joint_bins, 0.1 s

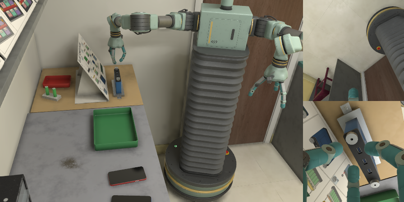R joints 104 30 95 116 59 88 -45, 136 -605 166, 0 0 -100, 58 81 0, 34, tips 0 -25 147, 22 13 147, -22 13 147. L joints 98 36 -86 91 -126 122 -76, 534 198 258, 0 0 -100, 0 -100 0, 142, tips 0 82 147, 71 -41 147, -71 -41 147. Torso joints 483. Base. Camera 1709 -179 929, -83 -11 -54, -15 99 3

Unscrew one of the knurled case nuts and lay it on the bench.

120 128 127 128 128 137 160 61 128 128 128 128 128 128 128 128 128 128 128 128 128 128 128 128 255 128 128 128 128 128 128 128 128 128 128 128 128 128
